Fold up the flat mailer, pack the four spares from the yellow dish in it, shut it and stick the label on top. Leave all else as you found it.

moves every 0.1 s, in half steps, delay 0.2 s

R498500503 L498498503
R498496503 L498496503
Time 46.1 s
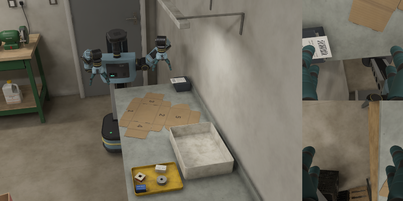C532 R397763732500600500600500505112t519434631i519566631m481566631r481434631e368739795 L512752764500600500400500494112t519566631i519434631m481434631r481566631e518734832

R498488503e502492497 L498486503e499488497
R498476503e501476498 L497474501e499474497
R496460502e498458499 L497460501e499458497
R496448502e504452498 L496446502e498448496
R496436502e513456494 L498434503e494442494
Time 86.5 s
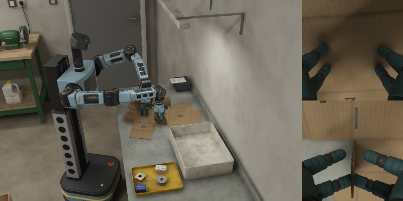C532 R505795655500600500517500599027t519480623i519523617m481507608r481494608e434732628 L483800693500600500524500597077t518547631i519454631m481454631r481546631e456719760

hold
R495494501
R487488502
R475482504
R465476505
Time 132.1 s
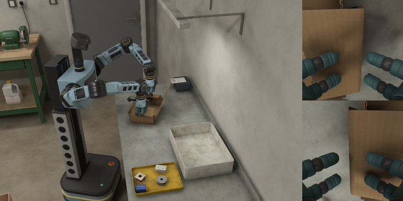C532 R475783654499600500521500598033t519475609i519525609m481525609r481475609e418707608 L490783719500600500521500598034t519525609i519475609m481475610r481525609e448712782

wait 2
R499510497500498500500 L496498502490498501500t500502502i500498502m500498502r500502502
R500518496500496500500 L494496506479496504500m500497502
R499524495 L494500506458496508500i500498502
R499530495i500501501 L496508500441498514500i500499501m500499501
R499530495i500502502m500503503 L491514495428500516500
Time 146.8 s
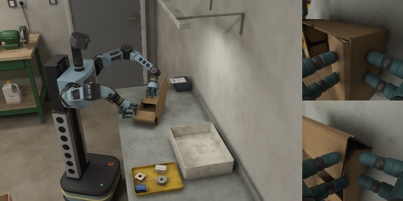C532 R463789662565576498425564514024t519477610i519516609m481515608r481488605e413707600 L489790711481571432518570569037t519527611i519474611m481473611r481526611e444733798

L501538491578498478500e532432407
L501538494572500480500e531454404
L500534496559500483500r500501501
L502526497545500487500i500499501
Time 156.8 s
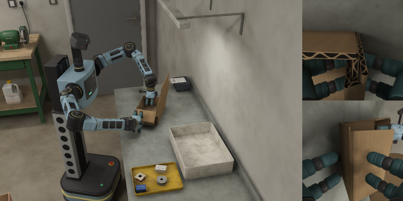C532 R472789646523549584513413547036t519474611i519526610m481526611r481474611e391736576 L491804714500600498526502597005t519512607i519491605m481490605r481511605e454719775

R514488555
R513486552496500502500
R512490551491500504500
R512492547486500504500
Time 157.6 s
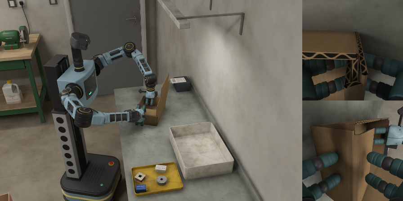C532 R476787661523553582514415551036t519474611i519526610m481526611r481474611e401733581 L491804714500600498526502597005t519512606i519491605m481490605r481511605e454719775

R500508507481500505500
R502516513461500512500
R503524515439500517500
R504528514428500520500e564390584
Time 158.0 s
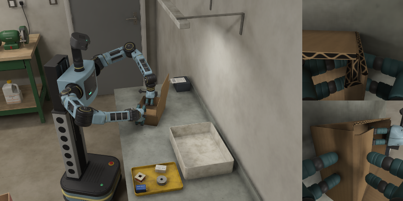C532 R476788662522557579515418555036t519474611i519526610m481526611r481474611e401732582 L491804714500600498526502597005t519512607i519491605m481490605r481512605e454719775

R505532512421500520500e569408599
R504534509418500521500r500499501e570434606
R503536506421500520500e567450614
R502534504426502519500i500501501e564462619
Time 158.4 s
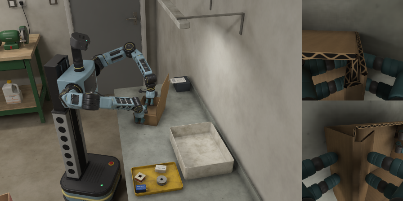C532 R477794663512588545523453585037t519473611i519526610m481526611r481474611e414713597 L491804714500600498526502597005t519512606i519491606m481490605r481511605e454719775

R501530503440502516500
R501524503454500510500 Li500502499
R501514503474500505500
hold
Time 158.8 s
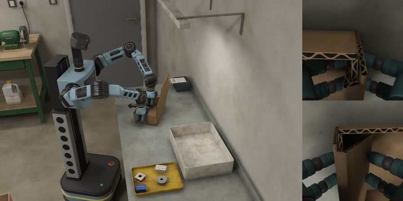C532 R477799662503599511527489596037t519473611i519527611m481526611r481473611e422708614 L491804714500600498526502597005t519512606i519491606m481490605r481511605e454719775

R500504500495500501500
Rr500501499
hold
hold
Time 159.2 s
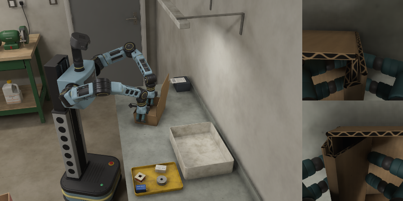C532 R477800662502600505527494596037t519473611i519527611m481526611r481473611e424708617 L491804714500600498526502597005t519512606i519491605m481490605r481511605e454719775

R499504497497500501500m500497498
R497506494
R496508491495500501500m500500499r500500501
R496506491495500501500t500507496i500489495m500491496r500511495
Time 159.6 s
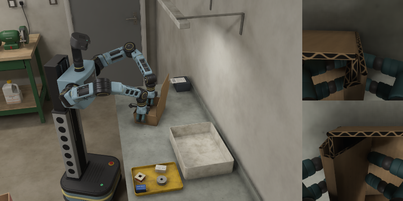C532 R477800662502600504526495596037t519473611i519527611m481525610r481473611e424708617 L491804714500600498526502597005t519512606i519491605m481490605r481511605e454719775

R496504491495500501500t500514492i500479488m500481489r500520488
R498502492495500501500t500517488i500475481m500476482r500524481
R497502494t500511493i500483487m500483488r500517487
R499500497497500501500t500513491i500487492m500486492r500517488
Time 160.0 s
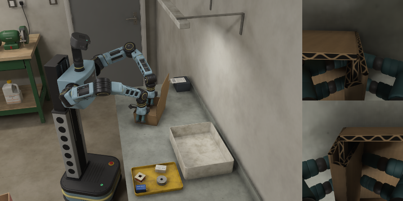C532 R476802659501600501527499596009t519485606i519510602m481510602r481487604e424708618 L491804714500600498526502597005t519512606i519491605m481490605r481511605e454719775

R499500497t500511492i500489494m500488494r500516490
hold
R498500499i500489492m500488492r500516488
Rm500488490
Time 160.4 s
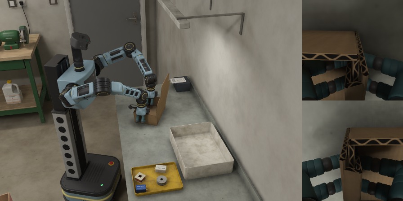C532 R476802659501600500527500596003t519489606i519508603m481508603r481489605e424708618 L491804714499600497526503597005t519512606i519490606m481490605r481511605e454719775

Ri500488491
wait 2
R498502499496498502500
R498502499492498502500
R498508499
R498514499496500502500
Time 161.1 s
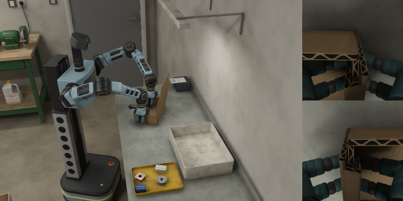C532 R476802659500600499527501596003t519489606i519508603m481508603r481489605e424707619 L491804714500600498526502597005t519512606i519490606m481490605r481511605e454719775

R498520499t500509493r500516486
R500520500
R500520500
Rt500509492i500490494m500489493r500516488
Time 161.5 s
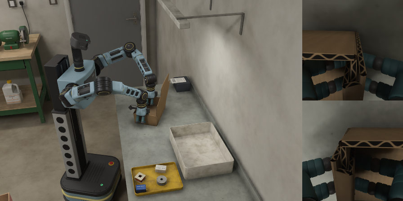C532 R476803658500600496527504596003t519489606i519508602m481507602r481489605e425708620 L491804714500600498526502597005t519512606i519490605m481490605r481511605e454719775

hold
hold
Rt500507495i500493497m500492497r500513492
Rt500505497i500495500m500494499r500510495
R498520499t500503497i500497500m500496500r500508496
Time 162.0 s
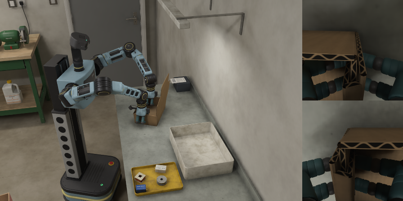C532 R476803658500600496527504596002t519489606i519508601m481507601r481489604e425708620 L490804714500600498526502597005t519512606i519490605m481490605r481511605e454719774

R500524500t500502498i500498501m500497501r500506497
R500526500t500502499i500499502m500498502r500506498
R498528499t500502499i500500503m500499502r500505499
Rr500504500
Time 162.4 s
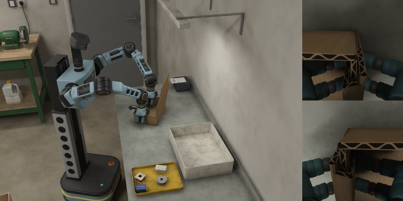C532 R476804658500600496527504596004t519488606i519508601m481508602r481488604e425709620 L490804714500600498526502597005t519512606i519490605m481490605r481511605e454719774

R499526502t500501500i500500502m500499502
R499526502m500499502
hold
Rr500503501
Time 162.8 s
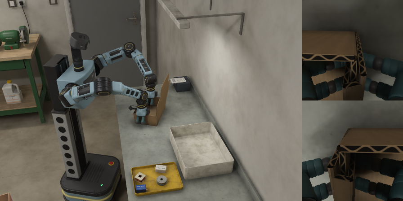C532 R476804658500600496527504596005t519488606i519509604m481509603r481488604e425709621 L490804714500600498526502597005t519512606i519490605m481490605r481511605e454719774

hold
hold
Rt500501500m500499500
Rr500503499 Li500501500m500501500r500499500
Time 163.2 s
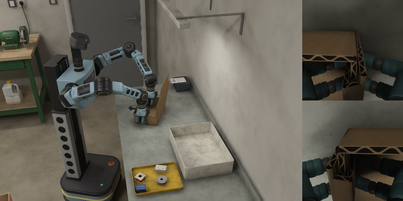C532 R476804658500600496527504596006t519488606i519510604m481509604r481488605e425709621 L490804714499600498526502597005t519512606i519490605m481490605r481511605e454719774

Rt500501500i500499500m500499500r500501500 Lt500499500
Rt500499500i500501500m500501500r500499500 Lt500501500i500499500m500499500r500501500
Rt500497500i500503500m500503500r500497500 Lt500504500i500497500m500497500r500503500
Lt500503500
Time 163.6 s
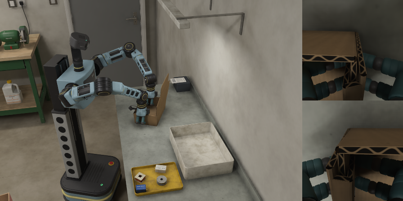C532 R476804658500600496527504596006t519488606i519510604m481509604r481487606e426709621 L490804714499600498526502597006t519512606i519490606m481490605r481511605e454719774

hold
Li500499500m500499500
hold
R499520497
